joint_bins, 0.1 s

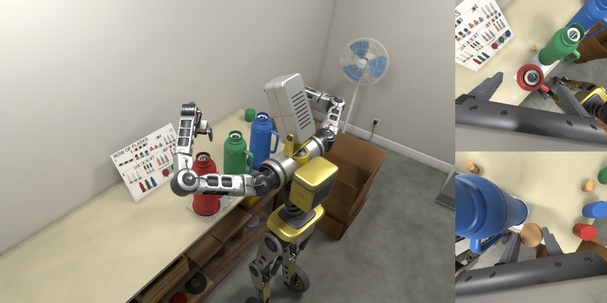R joints 98 69 -89 89 -82 85 -24, 486 -375 1093, 18 17 -97, 70 -72 0, 44. L joints 138 64 -103 105 -59 89 -5, 405 245 1279, 27 -32 -91, -77 -64 0, 110. Torso joints 482. Base. Camera -510 849 2106, 58 -50 -64, -65 -76 0

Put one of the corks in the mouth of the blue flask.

142 123 124 125 133 136 134 79 128 128 128 127 128 128 128 255 127 128 128 128
